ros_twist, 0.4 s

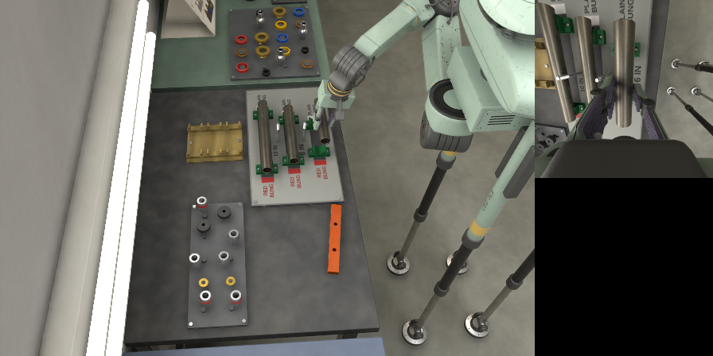R 502 -149 97, 17 -15 -97, -99 1 -17, 29. Base. Camera 717 838 1165, -3 -60 -80, -100 6 -1

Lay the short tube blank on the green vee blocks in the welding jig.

twist: {linear: {x: 0.019, y: 0.001, z: -0.103}, angular: {x: 0.00, y: 0.00, z: 0.01}}
gripper: {position: 0.000}
cmd_vel: {linear: {x: 0.000, y: 0.000}, angular: {z: 0.000}}
